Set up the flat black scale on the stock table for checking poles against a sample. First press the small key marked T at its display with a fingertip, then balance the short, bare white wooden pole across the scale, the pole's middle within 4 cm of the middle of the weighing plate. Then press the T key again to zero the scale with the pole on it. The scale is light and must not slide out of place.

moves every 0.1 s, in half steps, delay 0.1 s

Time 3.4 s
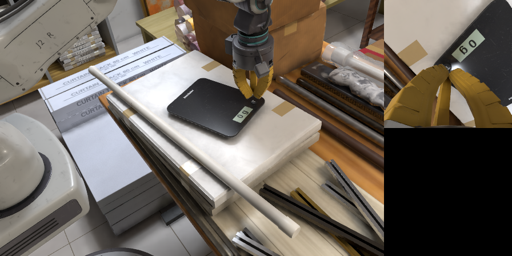C543 R520631418500600500406500466001e470538388

R501510497
R501510497
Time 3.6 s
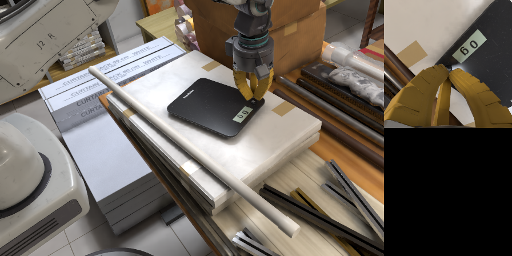C543 R520632417500600500406500466001e471538388

R501510497
R501510497
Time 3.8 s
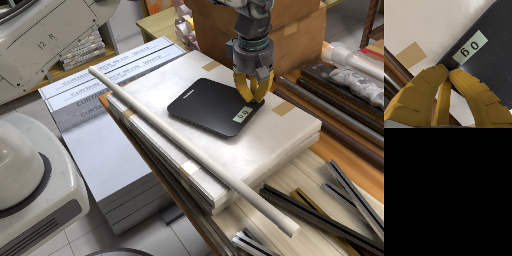C543 R521633417500600500406500466001e471539388

R500512500
R500512500
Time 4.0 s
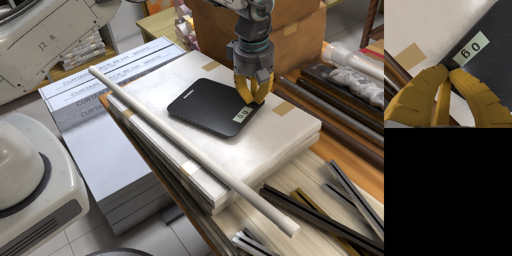C543 R521634417500600500406500466001e471540388

R500512500
R500518500
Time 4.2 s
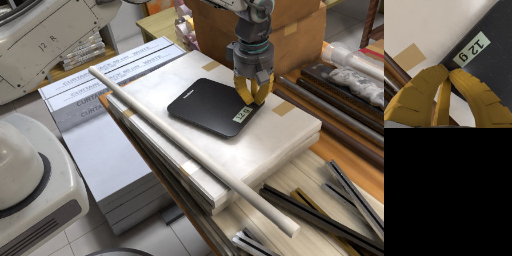C543 R521634417500600500406500466001e471540388

R500522500
R500524500
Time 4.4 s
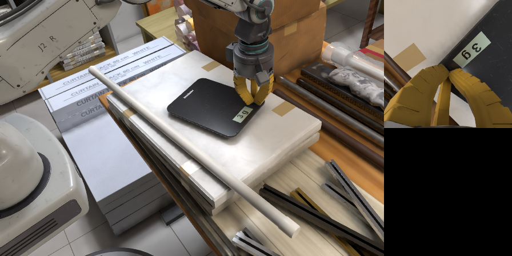C543 R521634417500600500406500466001e471540388

R503502501500500500500
hold
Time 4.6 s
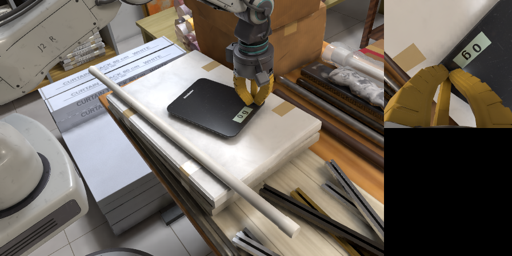C543 R521634417500600500406500466001e471540388

hold
R500506500
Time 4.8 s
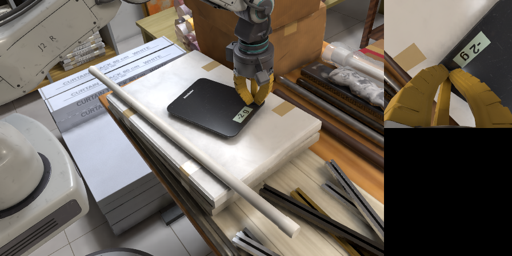C543 R521634417500600500406500466001e471540388

hold
hold
